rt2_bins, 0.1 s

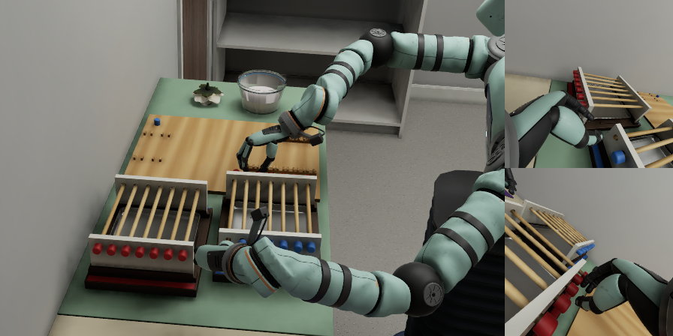R 599 162 90, 18 23 -96, 93 27 24, 14, tips 13 26 105, 20 53 105, 6 53 105. L 587 464 117, 11 -87 -49, -95 -24 22, 12, tips 12 -22 105, 13 -56 105, 6 -37 62. Base. Camera 328 1361 890, 19 -82 -54, -97 -25 4

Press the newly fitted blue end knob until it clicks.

0 128 128 128 128 128 128 209 128 128 128 128 128 128 128 128 128 127 128 128 138 121 124 219 128 128 128 128 128 128 128 128 128 128 128 128
